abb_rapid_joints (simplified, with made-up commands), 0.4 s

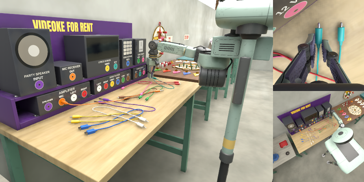R joints 76 97 -84 76 90 -90 35, 736 -387 37, 13 -9 -99, -55 -83 0, 13. Torso joints 561. Base. Camera 93 906 369, 49 -82 -31, -86 -52 1
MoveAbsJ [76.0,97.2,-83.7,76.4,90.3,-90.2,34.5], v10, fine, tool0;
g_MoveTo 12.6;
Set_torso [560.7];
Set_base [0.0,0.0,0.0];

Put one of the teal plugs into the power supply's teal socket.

MoveAbsJ [77.1,101.2,-78.0,78.0,95.8,-95.1,18.6], v200, fine, tool0;
g_MoveTo 0.0;
